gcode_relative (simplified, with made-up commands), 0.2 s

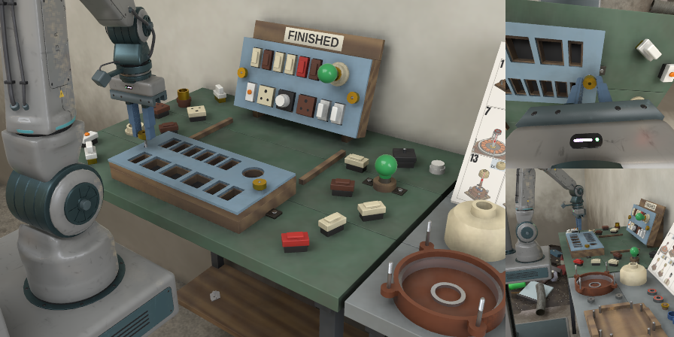R 365 157 79, 0 0 -100, -17 99 0, 25. Camera -324 -735 565, 67 58 -47, 64 -77 -4

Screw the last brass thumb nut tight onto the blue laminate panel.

G91 G1 X0.6 Y-0.9 Z-4.8 A0.0 B0.0 C0.0 S12.1
